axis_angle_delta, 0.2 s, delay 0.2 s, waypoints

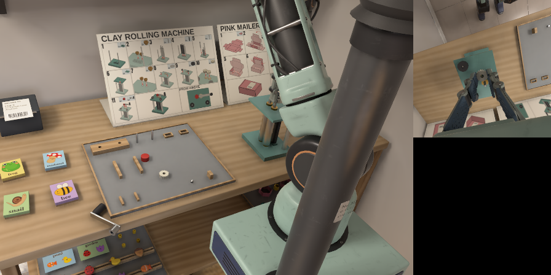R 441 -243 208, 0 0 -100, 4 100 0, 24. Base. Camera -280 430 698, 70 -43 -57, -47 -88 9

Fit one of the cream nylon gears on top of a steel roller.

position: 1.1 -0.1 0.0; rotation: -0.87 -0.35 -0.34 0.2; gripper: 0.0
base: 0.0 0.0 0.0
